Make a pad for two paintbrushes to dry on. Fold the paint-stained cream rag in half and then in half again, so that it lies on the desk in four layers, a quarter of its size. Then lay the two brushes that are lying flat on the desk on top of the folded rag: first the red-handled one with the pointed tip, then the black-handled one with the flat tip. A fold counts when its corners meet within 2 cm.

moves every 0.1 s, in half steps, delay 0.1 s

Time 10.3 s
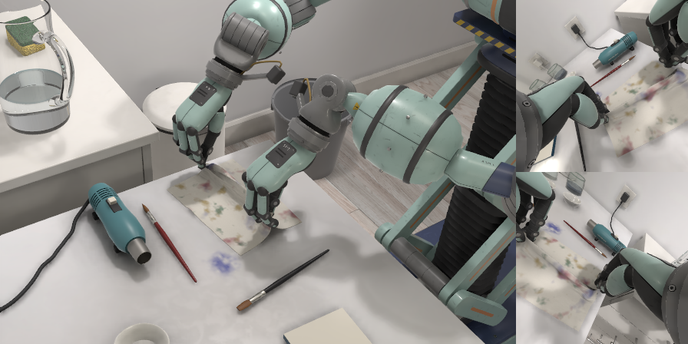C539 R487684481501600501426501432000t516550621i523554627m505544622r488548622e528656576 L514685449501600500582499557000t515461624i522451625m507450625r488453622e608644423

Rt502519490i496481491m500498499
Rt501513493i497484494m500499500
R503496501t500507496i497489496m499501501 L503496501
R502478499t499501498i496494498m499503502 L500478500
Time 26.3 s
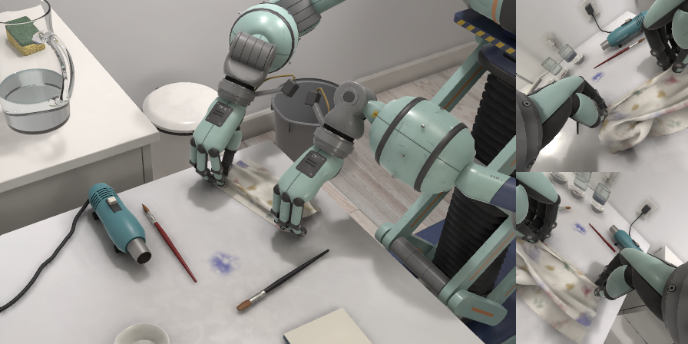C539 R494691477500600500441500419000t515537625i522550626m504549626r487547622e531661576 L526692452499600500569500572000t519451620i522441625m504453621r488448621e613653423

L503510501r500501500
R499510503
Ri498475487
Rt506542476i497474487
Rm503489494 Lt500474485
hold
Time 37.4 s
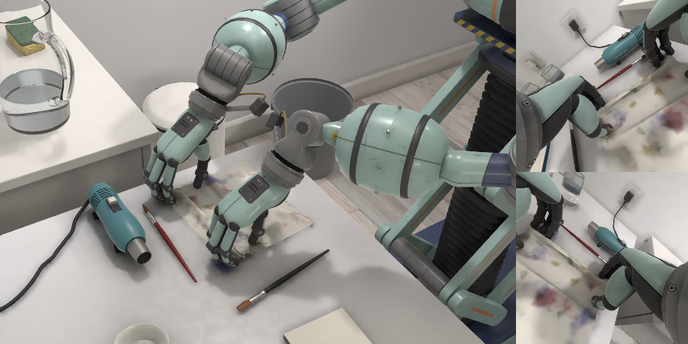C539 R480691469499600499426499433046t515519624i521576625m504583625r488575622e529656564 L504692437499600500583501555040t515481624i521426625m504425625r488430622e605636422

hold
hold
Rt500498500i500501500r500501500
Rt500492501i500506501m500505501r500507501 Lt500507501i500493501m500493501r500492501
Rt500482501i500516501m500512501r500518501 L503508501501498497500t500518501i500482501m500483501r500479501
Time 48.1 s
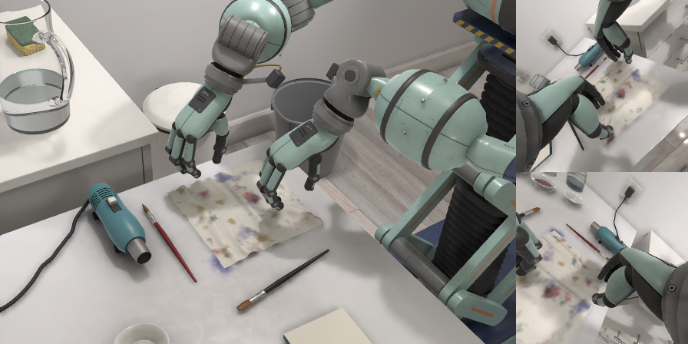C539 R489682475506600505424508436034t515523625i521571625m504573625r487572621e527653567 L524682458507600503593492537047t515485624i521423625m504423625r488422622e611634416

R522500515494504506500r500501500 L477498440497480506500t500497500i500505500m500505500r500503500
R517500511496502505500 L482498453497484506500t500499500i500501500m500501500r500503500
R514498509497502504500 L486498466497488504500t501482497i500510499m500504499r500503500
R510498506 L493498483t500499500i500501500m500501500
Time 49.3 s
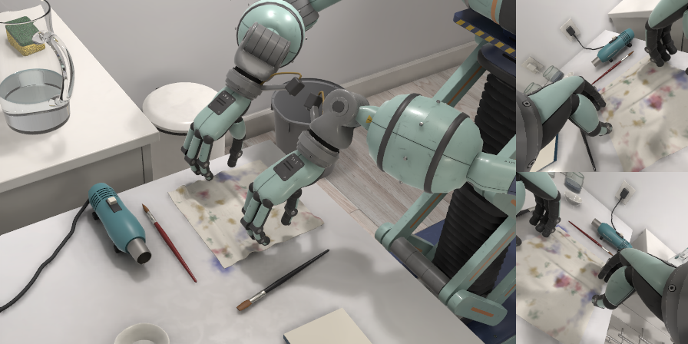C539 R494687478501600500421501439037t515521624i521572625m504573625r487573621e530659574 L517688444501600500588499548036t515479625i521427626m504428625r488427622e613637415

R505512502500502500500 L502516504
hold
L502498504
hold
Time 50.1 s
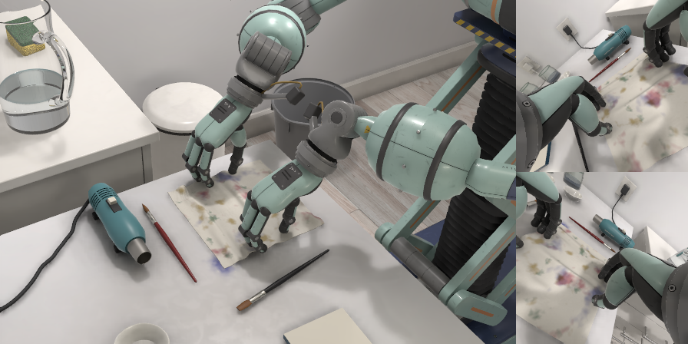C539 R495690478501600500420501440037t515521624i521572625m504573625r487573621e531660574 L516691445500600500588500547036t515479625i521427626m504428625r488427622e613639416

R503506501 L504508503
R501508502 L504508503
R503510501 L503510501
Rm500500501 Li500501499
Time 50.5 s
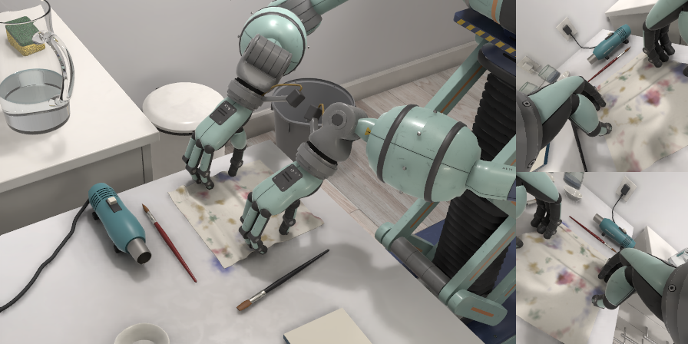C539 R495691478500600500420500440036t515521624i521572625m504572625r487573621e531661574 L517692445499600500588500547036t514479624i521427626m504428625r488427622e613639416

hold
Rt500501500r500498500 Lt501501500
Rt501506500i500498500r500495500
Rt501510499i500495500m500498500 Lt502501500
Rr500496500 L503508501501500497500
R502510504500500500500t500505499r500497500
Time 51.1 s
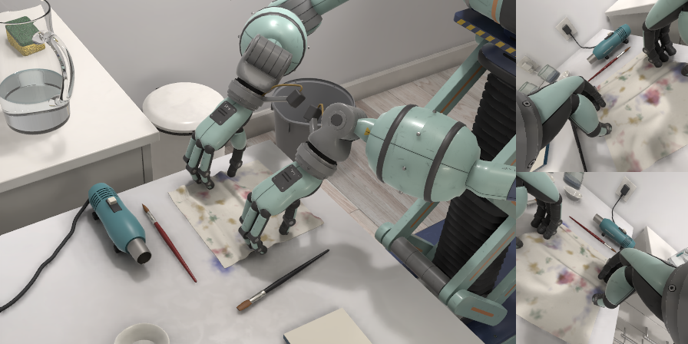C539 R495691478500600500420500440028t515527624i521569625m504571625r487569621e531661574 L516692445500600501588500547036t514479624i521428625m504428625r488427622e613639416

Rt500501500m500498500r500496500 L503510501i500499501m499499501
R504510503502500499500t500498501
hold
Rt500497501r500499500
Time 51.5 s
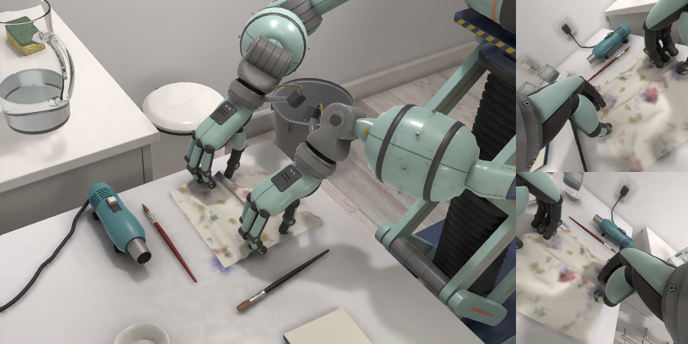C539 R495691478500600499420499440023t516530623i521568625m504569624r487565621e531661574 L516692445500600501588499547036t515479624i521428625m504428625r488427622e613639416

Rr500499500
Rm500500501
Rt500502500i500497500m500498501 Lt500498500i500502500m500502500r500503500
Rt501515496i500490498m500494499r500499500 Lt500496500i500505500m500505500r500505500
Rt503528488i499482494m500490497 Lr500505500
R502510504t504533484i499480492m500489496r500498500 Lt500496500i500505500m500504500r500505500
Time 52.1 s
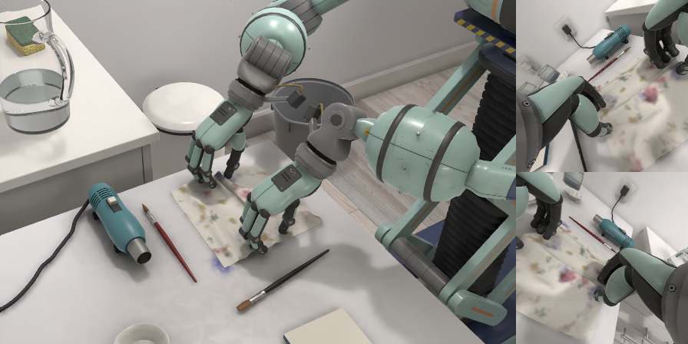C539 R495691478500600499420499440017t516533623i521564625m504566624r487564621e531661574 L516692445500600501588500547034t515478624i521430625m504430625r488429622e613639416

Rt503523488i499485494m500491498r500497500 Lt500496500i500505500m500504500r500505500
R502508504r500497500 Lt500496500i500505500m500504500r500505500
Rt504521489i500484494m501494499r500497500 Lt500496500i500505500m500504500r500505500
Rt504523488i500482493m501493498r500496500 L504510500t500496500i500505500m500504500r500505500
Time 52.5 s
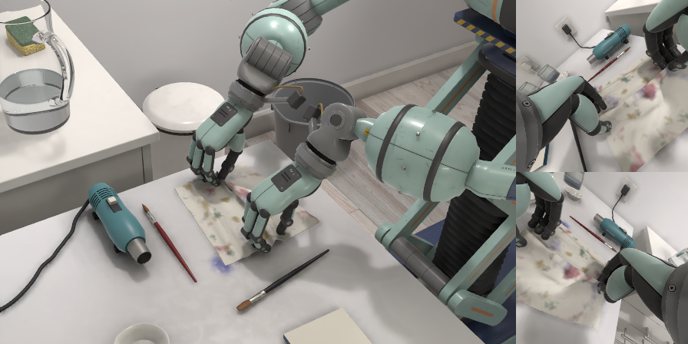C539 R495692478500600499420499440000t516546619i520558623m504558623r487560621e531661574 L516692445500600501588500547023t515474624i521436625m504436625r488436622e613639416

R501512502i500481493 Lt500496500i500505500m500504500r500505500
Rt504524487m500492497r500497500 Lt500496500i501505500m500504500r500506500
R504512503i498481492m500492497r500497500 Lt500495500i501505500m500504500r500506500
Rt504525486m500491497 Lt500495500i500505500m500504500r500506500
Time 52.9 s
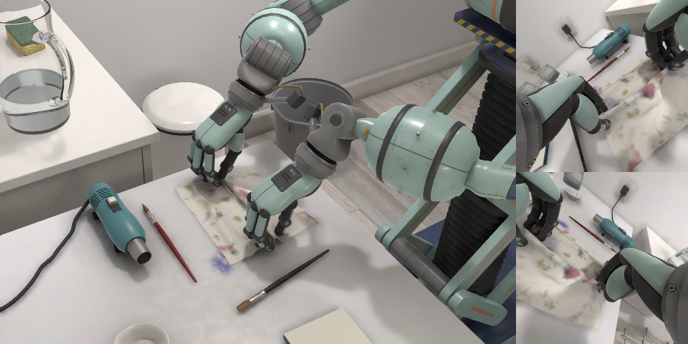C539 R495691478500600499420499440000t516546620i523556624m505557623r487557621e531661574 L516692445500600501588499547015t515471624i521441625m504440625r488442622e613639416

R502512504i497481492r500498500 Lt500495500i500505500m500504500r500506500
Lt500495500i500505500m500504500r500506500
R500512504t507526485i502479491m501491496r500499500 Lt500495500i500505500m500504501r500506500
Rm501490496r500498500 Lt500495500i500505499m500504500
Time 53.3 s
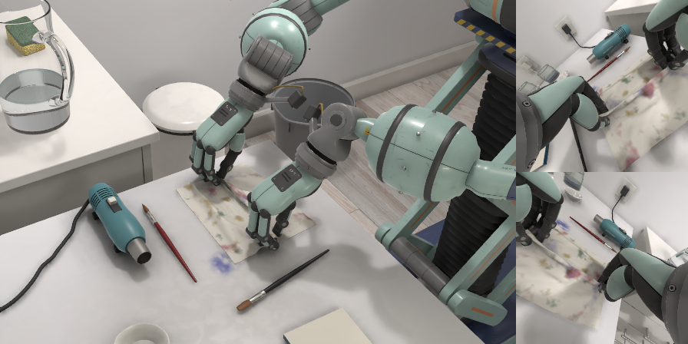C539 R495691478500600499420499440000t513546620i518557624m504556624r487554621e531661574 L516692445500600501588499547004t515466624i521447625m504445625r488449622e613639416

Ri501479491 Li500505498m500505500
Rt507527485 Lt500499499m500505500
R502512504 Lt500495499i499503499m500503500
Rt505528484 Lt502480493i498509497m501503498
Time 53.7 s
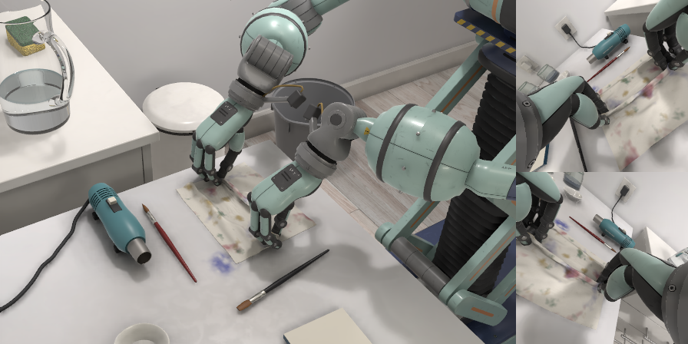C539 R495691478500600499420499440000t515546621i522555624m505556624r487552621e531661574 L517692445500600501588499547000t515465625i522451625m504451625r488453622e613639416

Lt504466484i498517492m501506495
Rr500499500 Lt506458477i498523487m501509493
Lm501510494
hold
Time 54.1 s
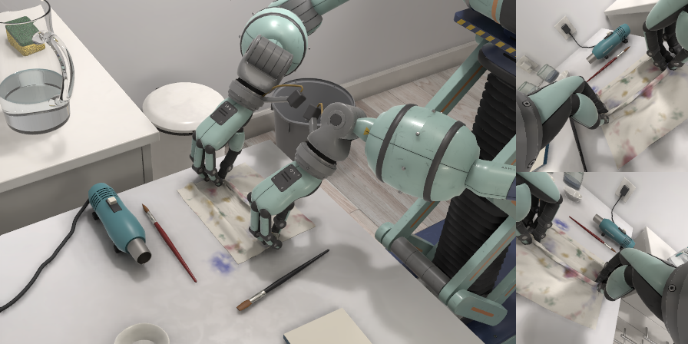C539 R495691478500600499420499440000t515546621i523555624m505556624r487552621e531661574 L517692445501600501588499547000t514462624i520450625m503451624r488453622e613639416

Lt506461478
hold
R503506501 L502504499
R503492501503500496500 L502490499499498498500
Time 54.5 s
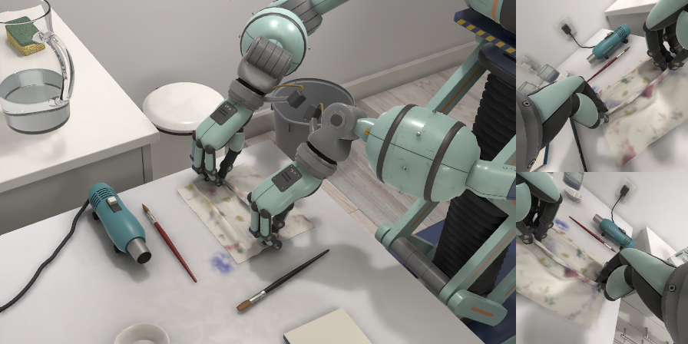C539 R495691478500600499420499440000t515546621i523555625m505556624r487551621e531661574 L517692445500600501588499547000t515461624i521449625m504451624r488453622e613639416

R501476502m500489495 L501474497
R502458504502500499500i497479490 L502458499i497525487
R504456503502500499500 L504458500498500501500
R504476503t505528483
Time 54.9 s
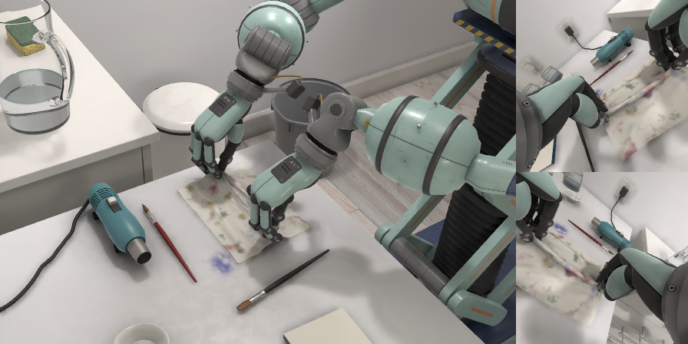C539 R495686478501600501420502440000t515546621i521555625m505556624r487551621e530659573 L516686444501600501588499548000t515461624i521449626m504451624r488453622e613637415

L502492499
R501500502
hold
Rt506529483
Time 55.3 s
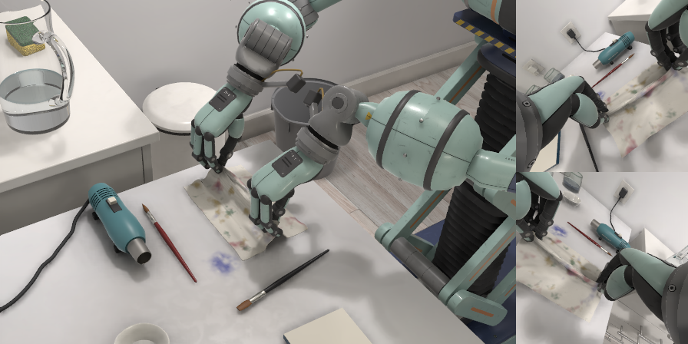C539 R495684478502600501420502440000t514546621i521555625m505556624r487551621e530658573 L516685444501600500588499547000t516461624i522450626m504451624r488453622e613636415

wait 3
Rr500499500
Rm500489495
hold
R503496501i499478490 L504498503
R507480505 L507482505
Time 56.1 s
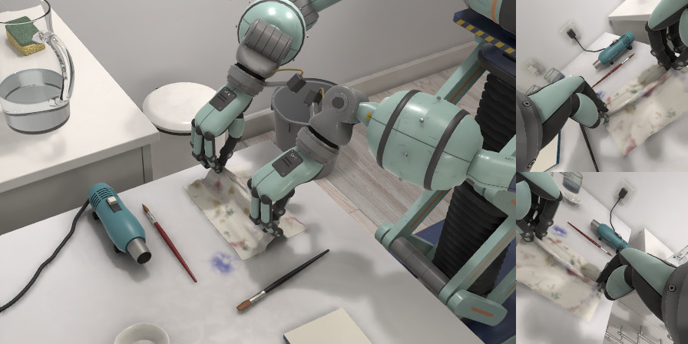C539 R495684478502600501420502440000t514546621i521556625m505556624r487551621e530658573 L516685444501600500588500547000t516461624i522450626m504451624r488453622e613636415

R514458509 L515460510
R519438515499500503500t506530483i499478489m500489495 L522438515
R527428517 L528430522e494470497
R541438526498500501500 L540438528e499474494
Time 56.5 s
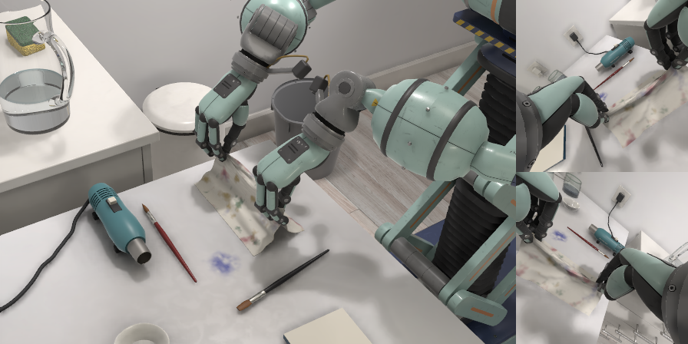C539 R497676480501600501420502440000t514546621i521555625m504555625r487551621e528656573 L519677446500600500588500547000t516461624i522450626m504451624r488453622e613633414

R556458536t506530482i499477489m501488494r500499500 L557458538e505488493
R567472544 L568472545e508498493
R567478544 L568478545e510498493
R541492526503500496500 L540492528503500496500
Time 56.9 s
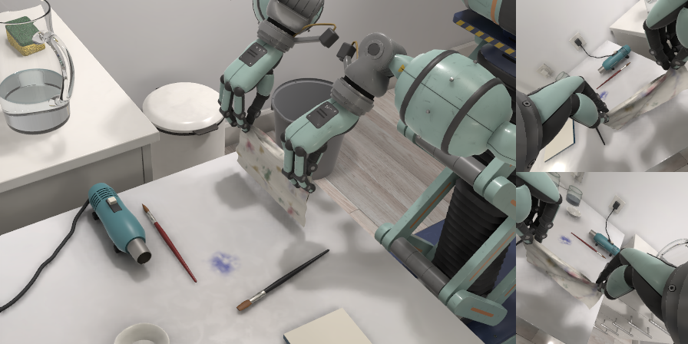C539 R508666487500600500420500440000t514546622i520556625m503555625r487550621e527654577 L530667453500600500588500547000t516460624i522449626m504451624r488453622e615629411

R506510503505500493500 L505510504504500491500
R475534484509500488500 L475534484509500486500
R457552471511500483500 L458552473511500483500
R451558468514500479500 L451558468514500479500
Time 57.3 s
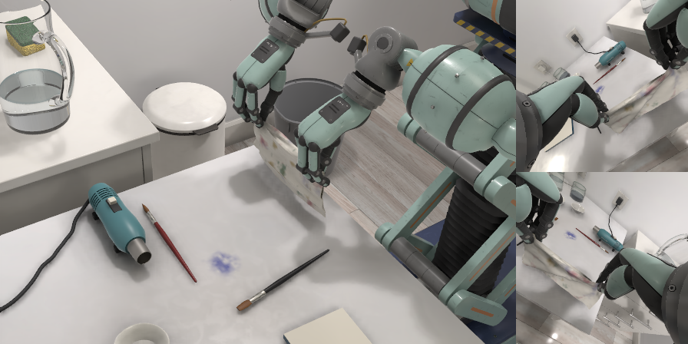C539 R511669488505600504420506440000t514546622i520556625m502555625r487550621e528655577 L532670455506600503588493547000t516460624i522449626m504451624r488453622e615629411

R450556466514500479500 L450556466515500478500
R451552468514500479500 L450552466515500478500
R451550468514500479500 L451548465514500479500
R458540473513500482500 L460538472511500483500
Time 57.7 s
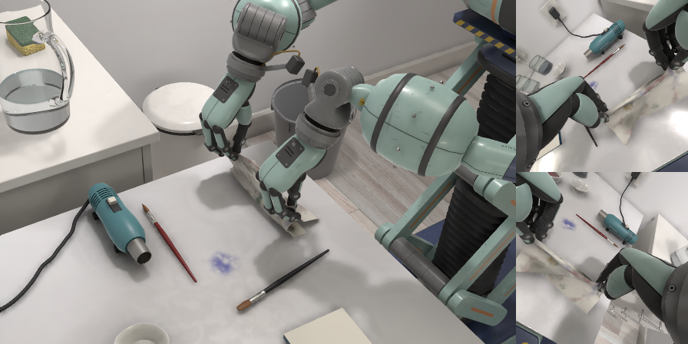C539 R500681481522597514423526442000t514546621i520556625m502555625r487550621e528655567 L522682448523596514585474546000t516460624i522449626m504451624r488453622e609633417

R469528480509500488500 L471528479509500486500
R484514491504500495500 L485514490
hold
R504498503500500500500
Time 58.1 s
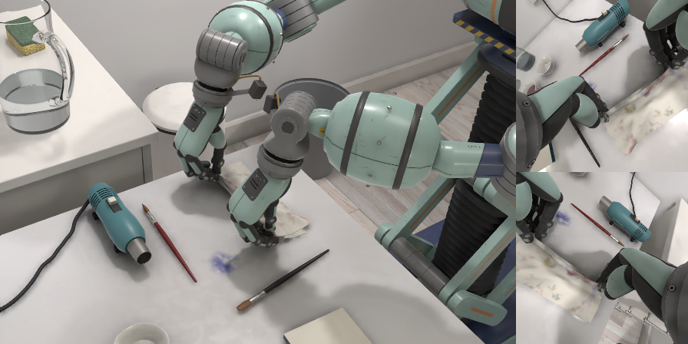C539 R493688477532592521426538444000t514546621i520556625m502555625r487550621e528652557 L514689444533592520582461543000t516460624i522449626m504451624r488453622e602634425

hold
R503498501
L503498501
L503498501
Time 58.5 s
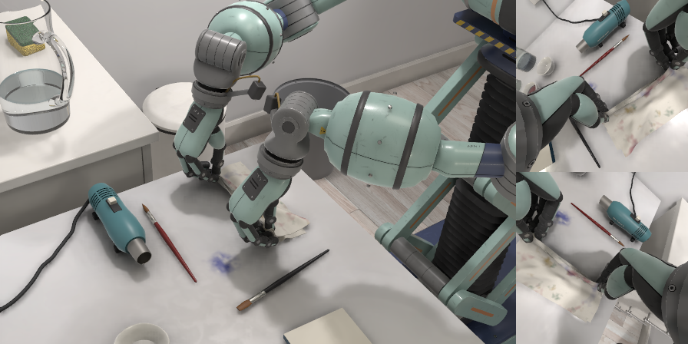C539 R493688477532592521426538444000t514546621i520556625m502555625r487550621e528651557 L514688443532592520582462543000t516460624i522449626m504451624r488453622e602634425

Rt506528484i499478490m502490495r500501500 Lt504465480i497523488m501509495r500499500
Rt504512494i500491495m502499498r500509501 L504496503t502481491i498508496m500498499r499492500
R501496502t501487501i500508499m501511500r500518501 Lt500506500i499487501m500484501r499482501
Rt500475503i499517500m501514500r500522501 Lt499519501i500479500m500479501r500480500
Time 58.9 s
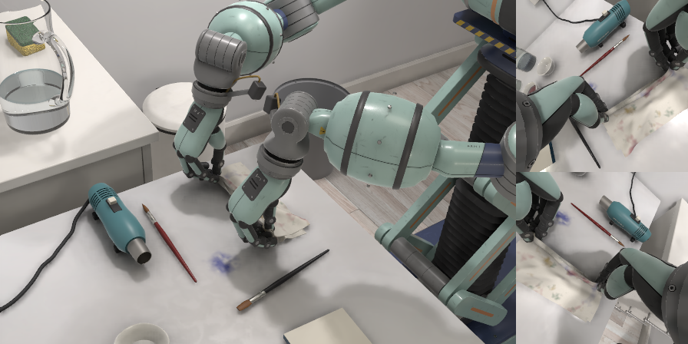C539 R493687477532592521426538444000t515547621i522556625m504556625r487554622e528651557 L514688443532592520582462543000t515459624i521448626m504449624r487449622e602634425

R503494501t501471503i500517500m500517501r500515500 L503494501t500523501i500479499m500481501r500481500
Rt500481502i500512501m500510501r500508499 Lt500517501i500487499m500488500r501489499
R504494503t500494500i500504500m500504500 L504494503t500506500i500496499m500496500
hold
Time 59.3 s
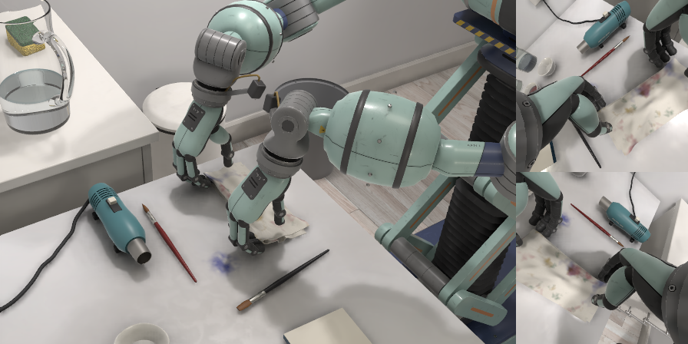C539 R493687477532592521426538444039t515520624i521574625m504573625r487573622e528651556 L514688443532592520582462543038t515480624i521427625m504427625r488428622e602633425

R499490498497500504500i500499500 L500492500497500504500t500499500i500501500r500499500
R489480492491500514500 L492480493493500513500
R483464489485496522500 L492462493487504523500e503484489
R490444494481484524500 L507438505483516527500
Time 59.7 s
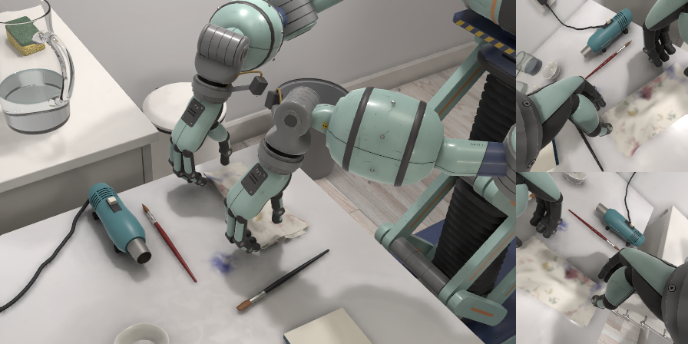C539 R491684475526595517424531443037t515521624i521573625m504573625r487573621e528651557 L513685442527595517584469544036t515479624i521428625m504428625r488427622e603633424

R499434498479470520500e489486522 L524430519483530527500
R506448499484460513500e490484515 L530448527488540520500
R505470497489454506500 L529468528491546514500
R507486496494452501500 L523484526495550507500
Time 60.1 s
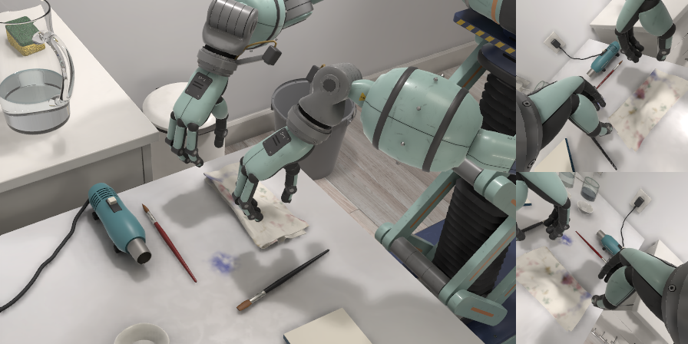C539 R490673474510599509438514423037t515521624i521573625m504573625r487573621e526649564 L516673445511599502596489525036t515479624i521428625m504428625r488427622e610629415

R505494497496450500500 L521492523496552505500
R508494498495448498500 L522496524496552505500
R510496497496448497500 L523496526496550505500
R510496497497448499500 L523496526494550506500
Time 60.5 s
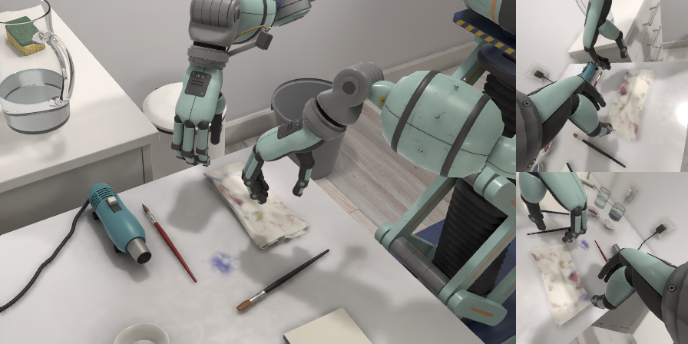C539 R490672473507599509471511405037t515521624i521573625m504573625r487573621e525647565 L520672450506600495599494487036t515479624i521428625m504428625r488427622e616629411

R509498495497450499500 L523498526494552506500
R509498495496450500500 L520500525496552505500
R514500492496448500500 L517502527496552505500
R520506487496448500500 L511506533495550507500e489506508
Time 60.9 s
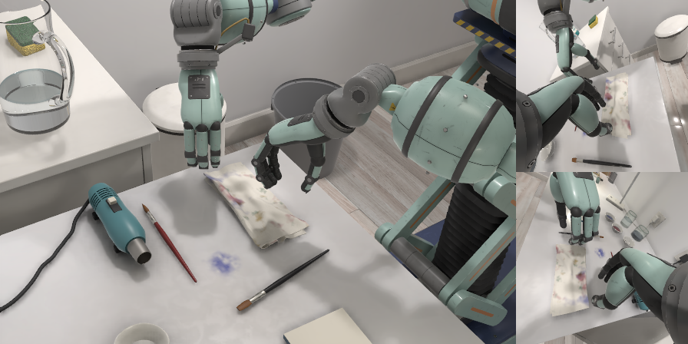C539 R492672471504600508514508401037t515521624i521573625m504573625r487573621e525645559 L525672456497599490585497447036t515479624i521428625m504428625r488427622e619631409

R527514479493452499500 L499514539494548510500e478514519
R541526467489456501500 L477526546495546512500e463528533
R547532461490460503500 L468534549497540511500e455532543
R540532465492468502500 L468532542496532509500e458526541
